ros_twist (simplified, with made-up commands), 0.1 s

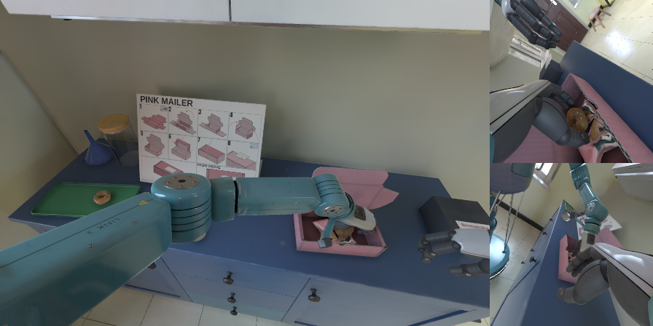R 380 -357 920, 4 10 -99, 34 93 11, 36, tips 15 21 125, 21 72 125, 4 72 125. L 477 -212 838, 27 -1 -96, -10 99 -4, 62, tips 15 -8 125, 21 -85 125, 4 -85 125. Base. Head 10 44. Camera 151 14 1361, 71 13 -69, 18 -98 0

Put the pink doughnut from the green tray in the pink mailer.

right_twist: {linear: {x: 0.000, y: 0.000, z: 0.000}, angular: {x: 0.00, y: 0.00, z: 0.00}}
right_gripper: {position: 0.036}
right_thumb: {thumb_x: 0.000, thumb_y: 0.000, thumb_z: 0.000}
right_index: {index_x: 0.000, index_y: 0.000, index_z: 0.000}
right_middle: {middle_x: 0.000, middle_y: 0.000, middle_z: 0.000}
left_twist: {linear: {x: 0.001, y: -0.005, z: 0.090}, angular: {x: 0.00, y: 0.00, z: 0.00}}
left_gripper: {position: 0.063}
left_thumb: {thumb_x: 0.000, thumb_y: 0.000, thumb_z: 0.000}
left_index: {index_x: 0.000, index_y: 0.000, index_z: 0.000}
left_middle: {middle_x: 0.000, middle_y: 0.000, middle_z: 0.000}
cmd_vel: {linear: {x: 0.000, y: 0.000}, angular: {z: 0.00}}
head: {pan: 0.00, tilt: 0.00}
